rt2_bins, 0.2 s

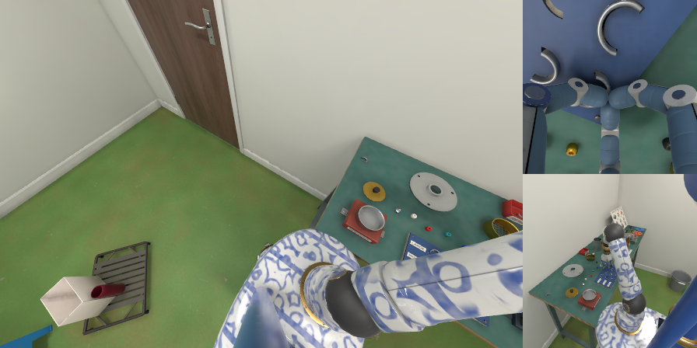R 371 -351 12, 0 0 -100, 100 1 0, 2, tips 0 -11 133, 6 4 133, -7 4 132. Base. Camera -7 189 626, 40 28 -87, 58 -82 0

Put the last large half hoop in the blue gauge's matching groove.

0 128 128 128 128 128 128 246 128 126 127 130 129 128 126 129 128 128 128 128
